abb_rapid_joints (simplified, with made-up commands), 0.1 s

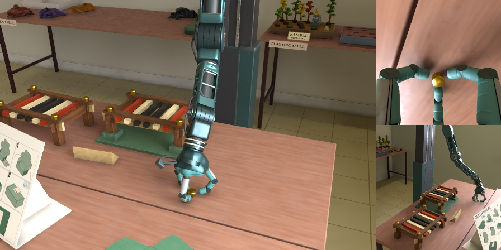R joints -12 15 42 -27 -20 -144, 466 64 745, 0 0 -100, -100 3 0, 38, tips 0 -28 136, 24 14 136, -24 14 136. Torso joints 835. Base. Camera 1311 383 1466, -82 -32 -47, -36 93 0
MoveAbsJ [-11.9,14.8,42.2,-27.0,-19.5,-144.0], v10, fine, tool0;
g_MoveTo 38.3;
Set_thumb [0.0,-27.6,135.9];
Set_index [23.7,13.7,136.1];
Set_middle [-23.7,13.7,136.2];
Set_torso [834.5];
Set_base [0.0,0.0,0.0];

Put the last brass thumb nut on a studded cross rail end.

MoveAbsJ [-11.9,14.8,42.2,-27.0,-19.6,-144.0], v10, fine, tool0;
g_MoveTo 25.7;
Set_thumb [0.0,-19.1,135.9];
Set_index [17.2,9.7,136.1];
Set_middle [-16.7,9.7,136.2];
